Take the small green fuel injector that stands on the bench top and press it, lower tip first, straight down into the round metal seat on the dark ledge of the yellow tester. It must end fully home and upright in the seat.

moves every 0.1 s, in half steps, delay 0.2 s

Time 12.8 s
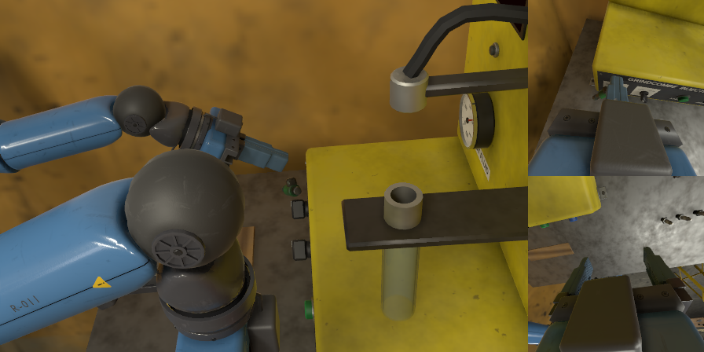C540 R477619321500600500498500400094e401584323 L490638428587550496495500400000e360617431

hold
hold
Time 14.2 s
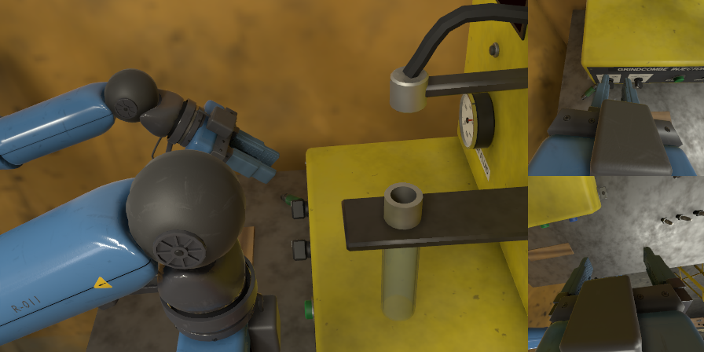C540 R477619321500600500498500400094e401584323 L484640426578562493482512402030e359618432

L489542528521516521500
L495542528521516521500
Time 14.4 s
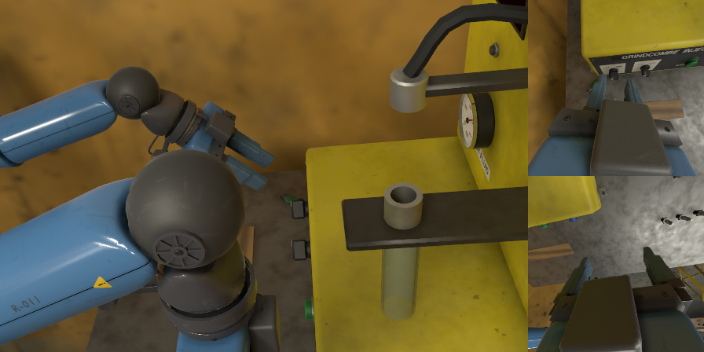C540 R477619321500600500498500400094e401584323 L481645429572569494474518405036e359617432

L501542528521516523500
L507540528521516523500
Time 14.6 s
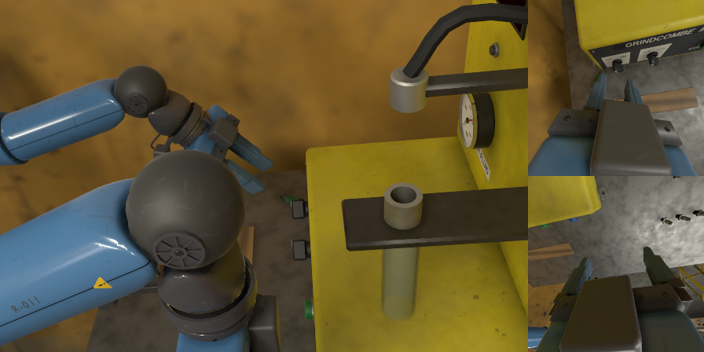C540 R477619321500600500498500400094e401584323 L479650432566575495466524409036e362617433

L515540528521516521500
L521540527521514521500
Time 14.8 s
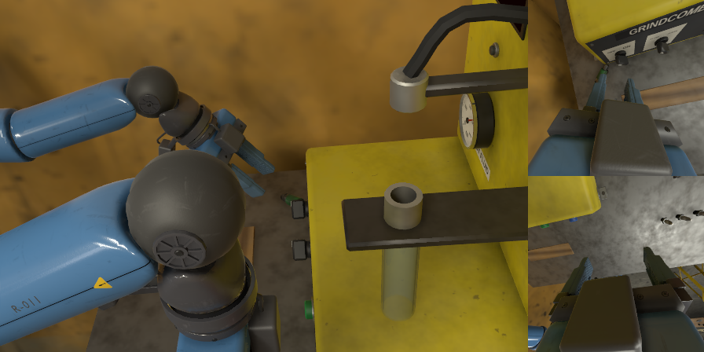C540 R477619321500600500498500400094e401584323 L480655435559581498459528413036e365615434

L525538525519514521500
L527532523517514519500
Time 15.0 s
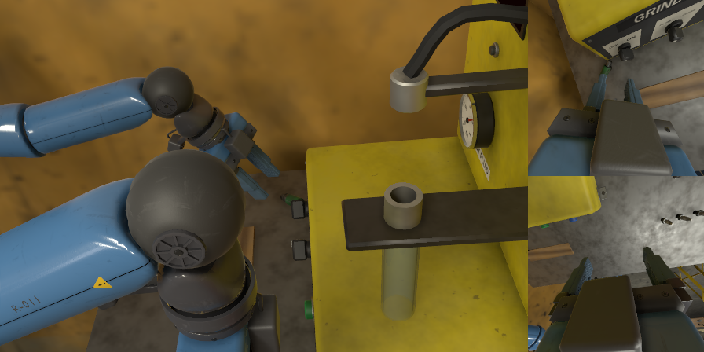C540 R477619321500600500498500400094e401584323 L481659439552585501451531419036e371613434

L522522517514510512500
L512512510508506506500
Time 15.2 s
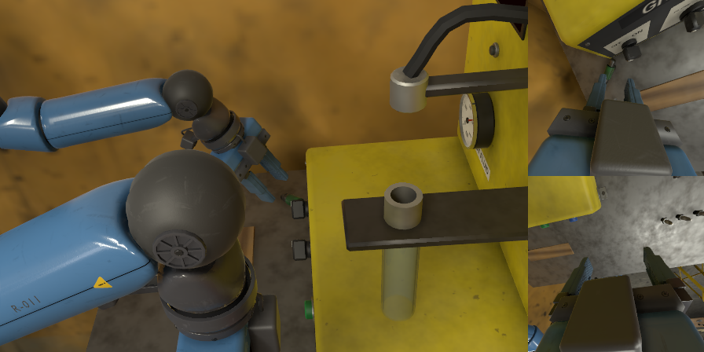C540 R477619321500600500498500400094e401584323 L484664441545589505444533424036e378609434

L504504504504502504500
L500500502
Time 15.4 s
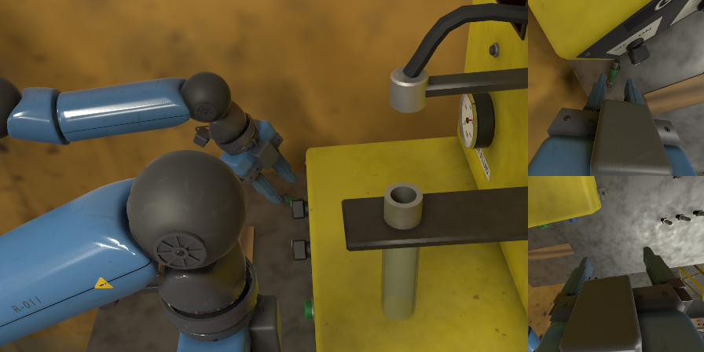C540 R477619321500600500498500400094e401584323 L487667444541591508439534428036e383605435

L500498500
L500500500
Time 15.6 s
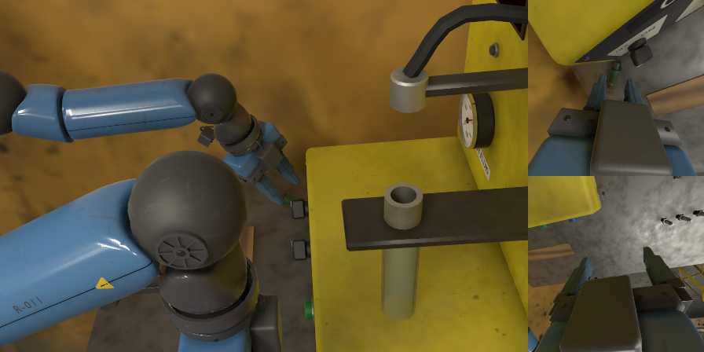C540 R477619321500600500498500400094e401584323 L488668444539592509438534430036e385603435

hold
hold
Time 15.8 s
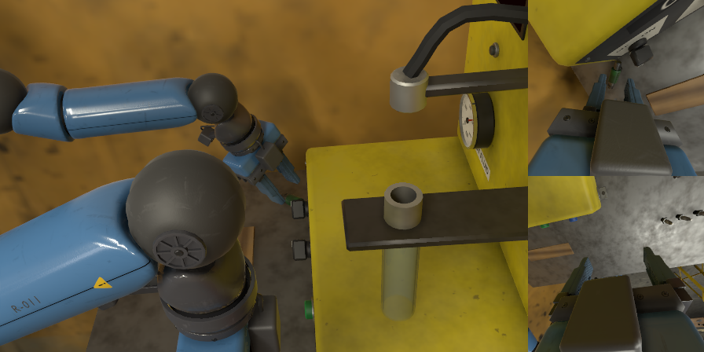C540 R477619321500600500498500400094e401584323 L488668444539592509438534430036e385603435

hold
hold
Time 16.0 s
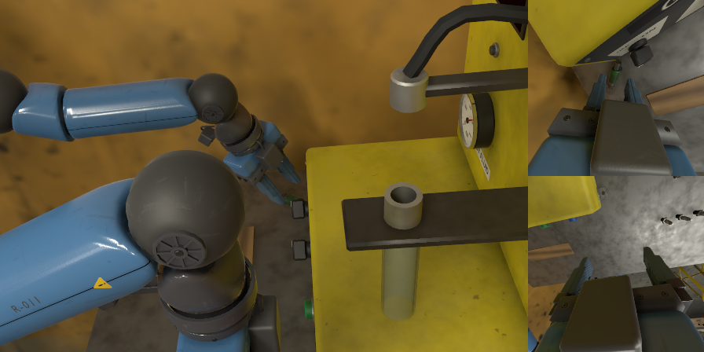C540 R477619321500600500498500400094e401584323 L488668444539592509438534430036e385603435

L504508502500506500500
L512520504500512500500
L518530505500514500500
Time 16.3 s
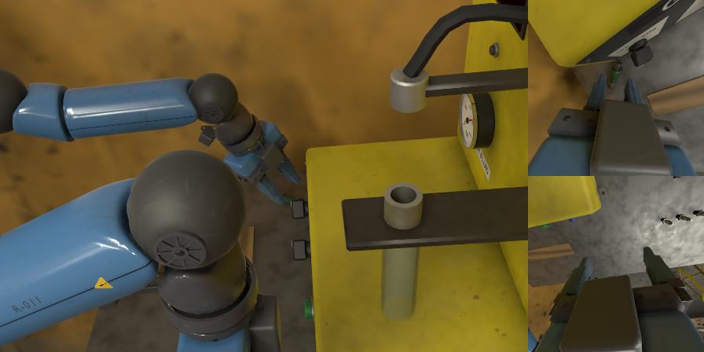C540 R477619321500600500498500400094e401584323 L488668444539592509437534430036e386603435

L520536505498512500500
L518534505
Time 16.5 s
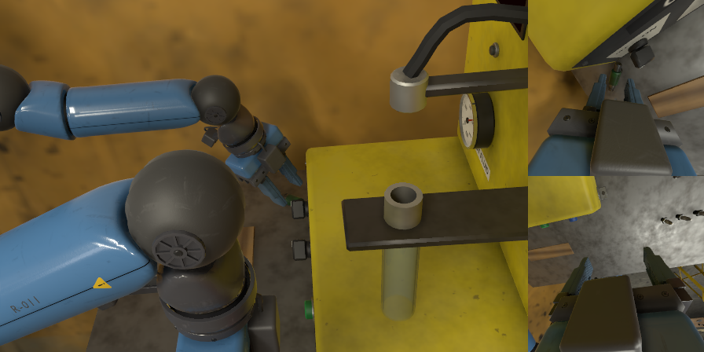C540 R477619321500600500498500400094e401584323 L489671445540592507434534433036e389600436

L512526502
L504512500
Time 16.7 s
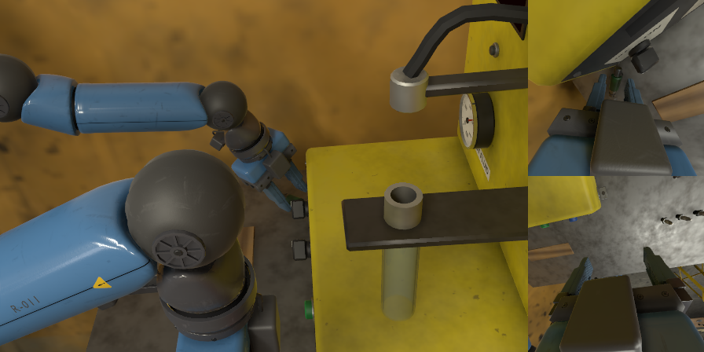C540 R477619321500600500498500400094e401584323 L491674445540592505431533436036e391598436

hold
hold
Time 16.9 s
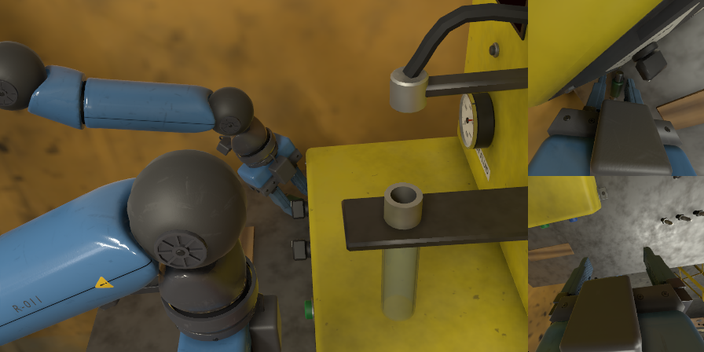C540 R478619321500600500498500400094e401584323 L493677445540592505431533436036e395594437

L498500500500500500464
L500500500
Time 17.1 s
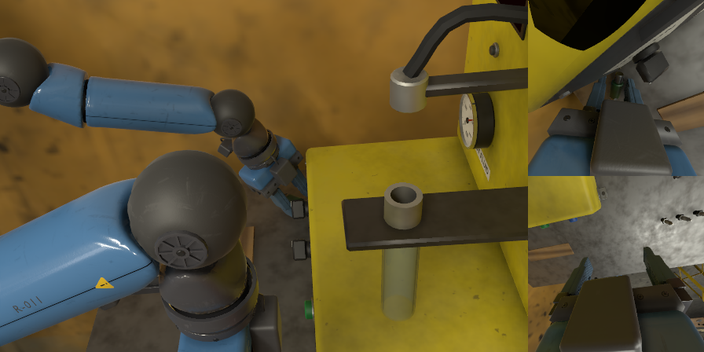C540 R477619321500600500498500400094e401584323 L493678445540592505431533436036e395594437

hold
hold
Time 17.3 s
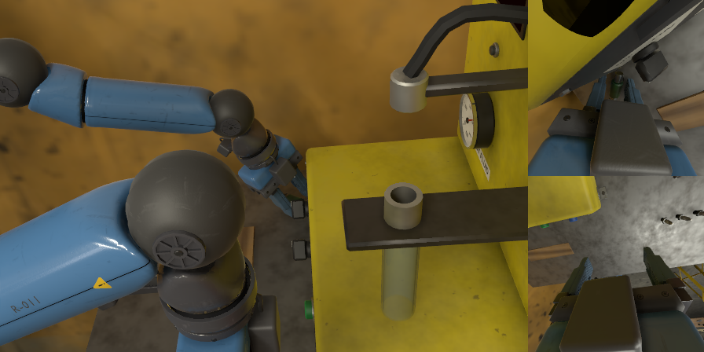C540 R477619321500600500498500400094e401584323 L493678445540592505431533436036e396594437

hold
hold
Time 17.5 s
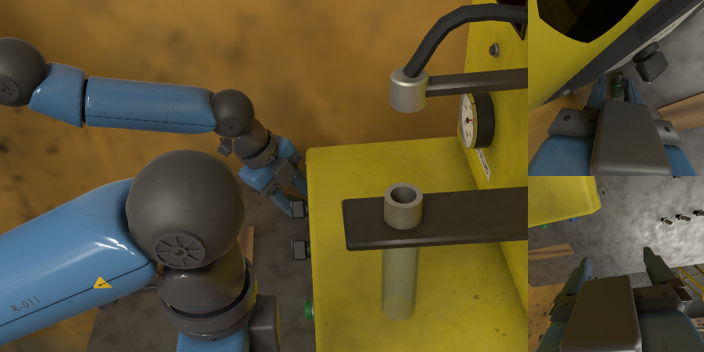C540 R477619321500600500498500400094e401584323 L493678445540592505431533436029e396594437

hold
hold
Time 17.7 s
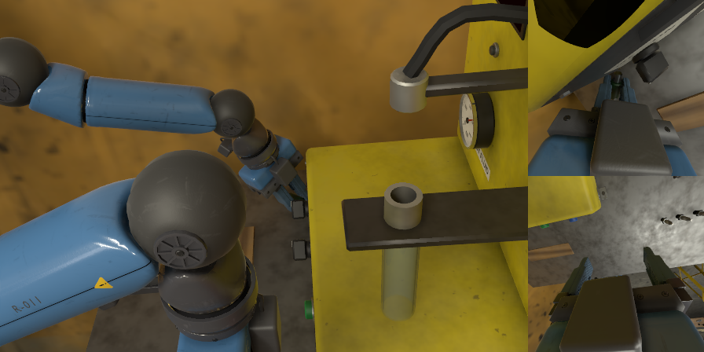C540 R477619321500600500498500400094e401584323 L493678445540592505431533436019e396594437

L492482500496500496500
L484462498492500492500
L476444497488500490500
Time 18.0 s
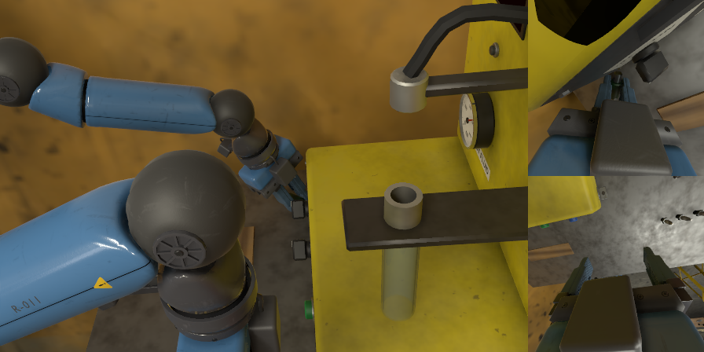C540 R477619321500600500498500400094e401584323 L493678445540592505431533436019e396594437

L470428495484500488500
L475418481480500483500
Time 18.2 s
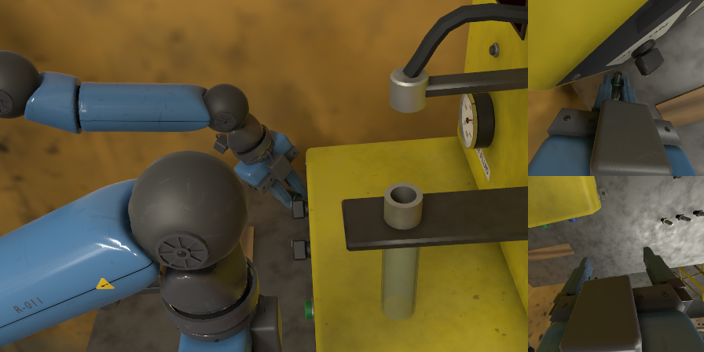C540 R478619321500600500498500400094e401584323 L491674445542591502432533435019e389600437

L485414462477500481500
L500416444475498481500
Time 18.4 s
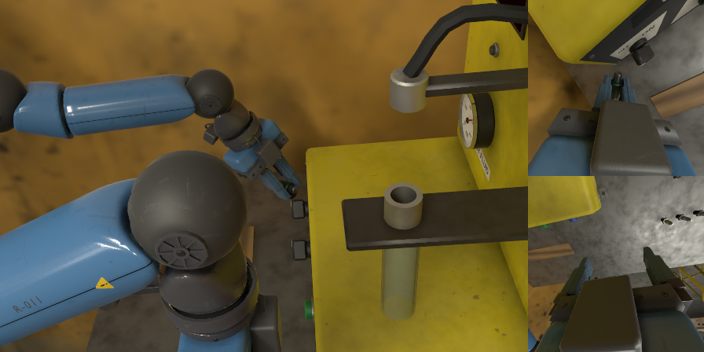C540 R477619321500600500498500400094e401584323 L488666445547588497434533433019e382606438

L514422430477498481500
L520426423477500481500
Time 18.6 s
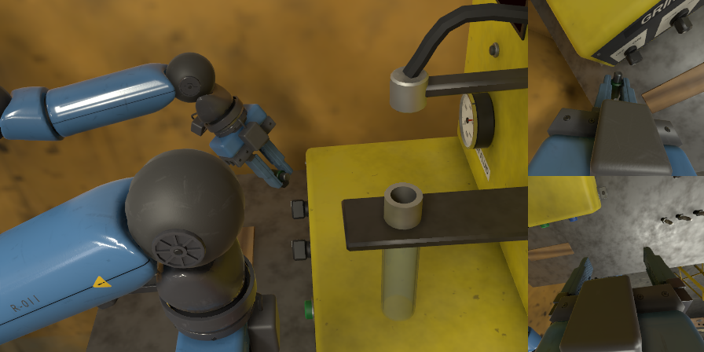C540 R477619321500600500498500400094e401584323 L486656441553584490436532430019e376610437

L520428423477500481500
L520426423477500479500
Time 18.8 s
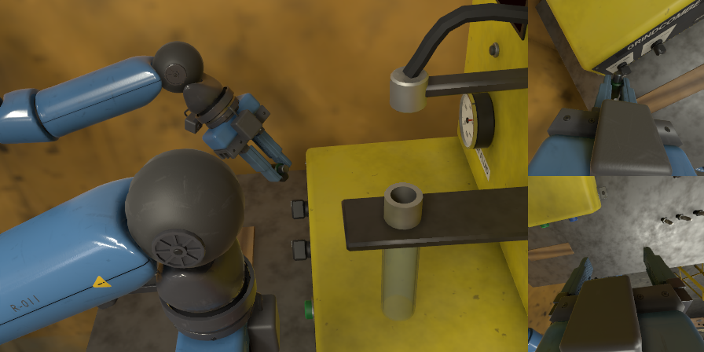C540 R477619321500600500498500400094e401584323 L487648433559579483439530427019e374611436

L518426425477500479500
L518426425477500481500
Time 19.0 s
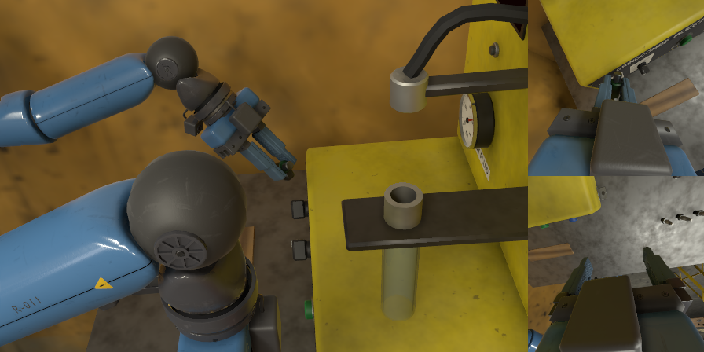C540 R477619321500600500498500400094e401584323 L490640425564573476441527424019e373611434

L518426425477500481500
L518426425479500481500
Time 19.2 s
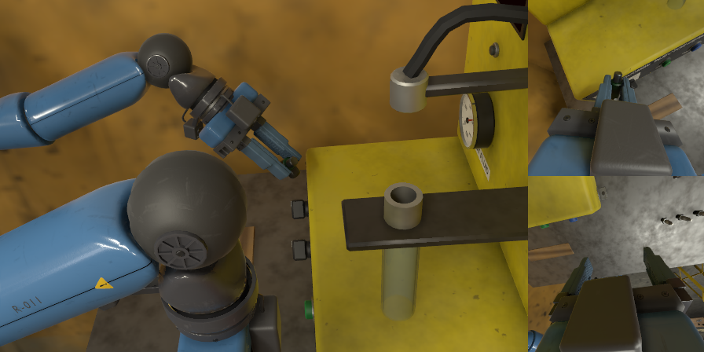C540 R477619321500600500498500400094e401584323 L492632416570565470443525422019e373611433

L518426425477500481500
L518426427477500481500
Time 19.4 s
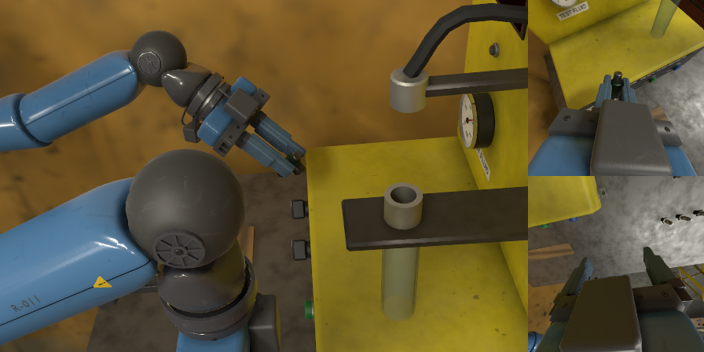C540 R477619321500600500498500400094e401584323 L494623408574557465445522419019e374611431

L518424427477500481500
L516424426477498479500
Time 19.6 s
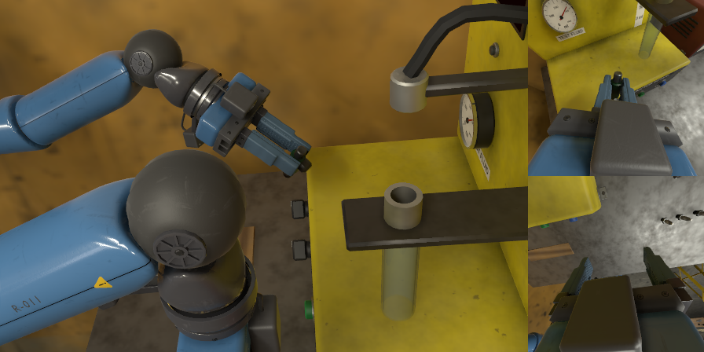C540 R477619321500600500498500400094e401584323 L497613397579547459447517417019e375610427

L516424426479498479500
L520426427479500481500
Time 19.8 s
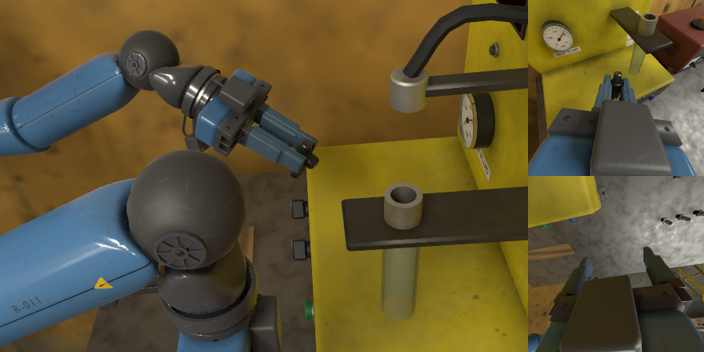C540 R477619321500600500498500400094e401584323 L498607391581540456448514416019e376610426

L526428427477500481500
L536440433479500481500
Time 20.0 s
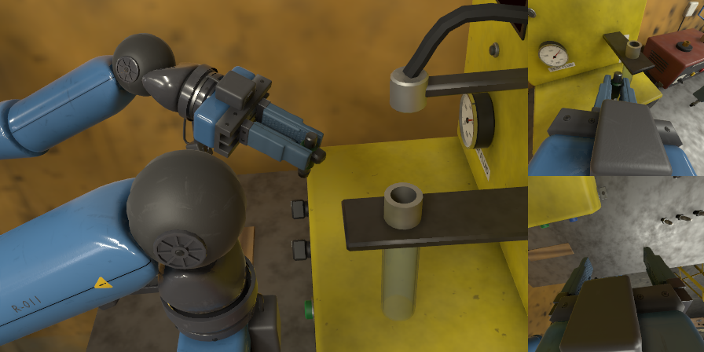C540 R477619321500600500498500400094e401584323 L500599383584529454450511414019e377609423

L548450443480500483500
L547466461484500488500
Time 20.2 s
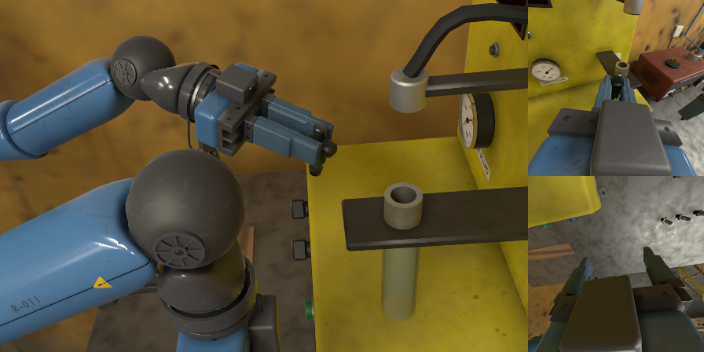C540 R477619321500600500498500400094e401584323 L503591374586519452450507414019e380606420

L535482477490500492500
L520492491
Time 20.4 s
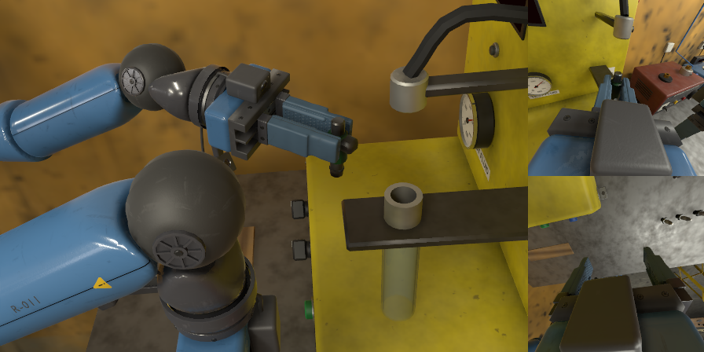C540 R477619321500600500498500400094e401584323 L508585368587510451450504413019e384603417

L508496498
L500498500
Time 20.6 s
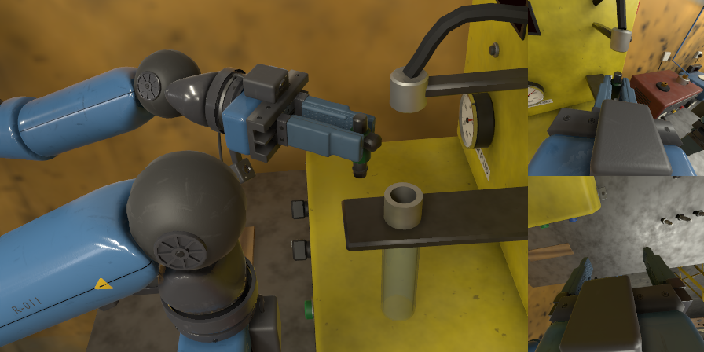C540 R477619321500600500498500400094e401584323 L513583365587505451450502413019e387600415

hold
hold
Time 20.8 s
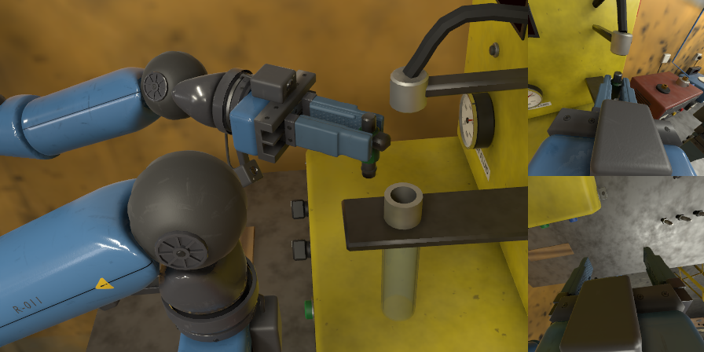C540 R477619321500600500498500400094e401584323 L514583364587504451450501413019e388599415

hold
L510502494
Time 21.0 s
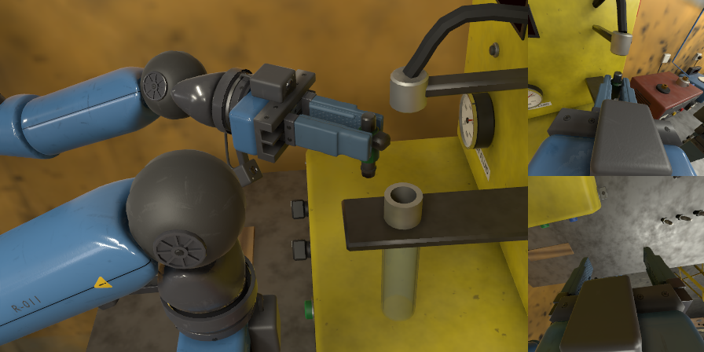C540 R477619321500600500498500400094e401584323 L514582364587505451451502413019e388599415

L522502489
L528502485498498500500
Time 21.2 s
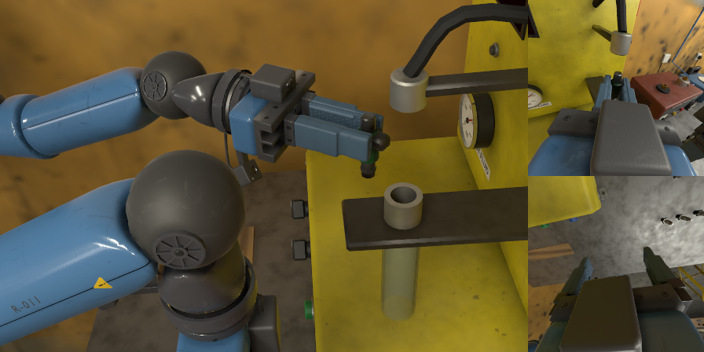C540 R477619321500600500498500400094e401584323 L514583364587505451451502413019e388599415

L530504485
L522512489
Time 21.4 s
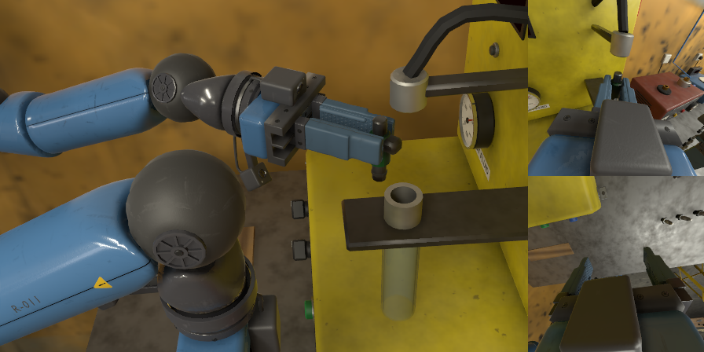C540 R477619321500600500498500400094e401584323 L517583363587504451451501413019e390597414

L512522492
L504528498
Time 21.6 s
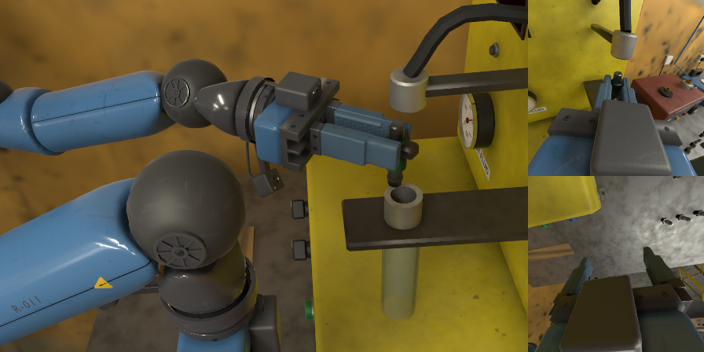C540 R477619321500600500498500400094e401584323 L521584361587504451451501413019e393594413

L500524500
L498524502
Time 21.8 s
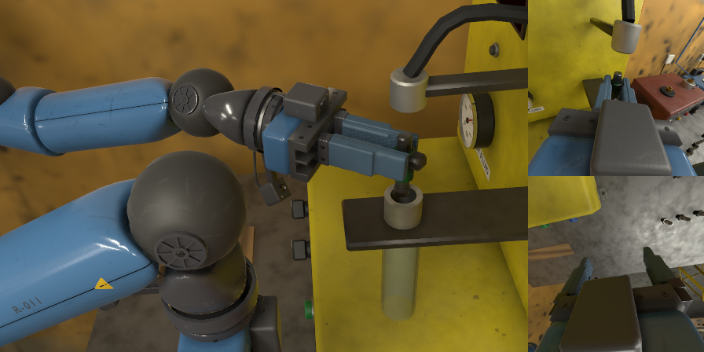C540 R477619321500600500498500400094e401584323 L522587360587504451451501413019e394592412

L498524500
L500522500
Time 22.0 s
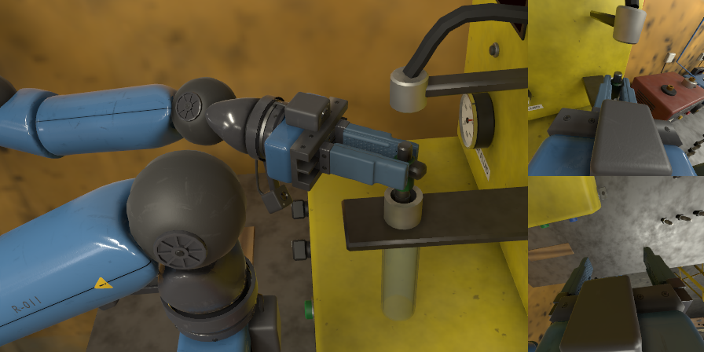C540 R477619321500600500498500400094e401584323 L522590360587504451451501413019e394592412

L500518498500502502500
L500518498502502504500
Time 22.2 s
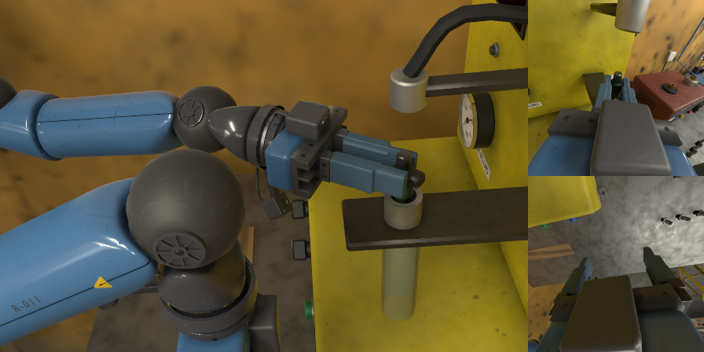C540 R477619321500600500498500400094e401584323 L522592360587504451451501413019e394593412

L500522500504500504500
L500524500504500506500
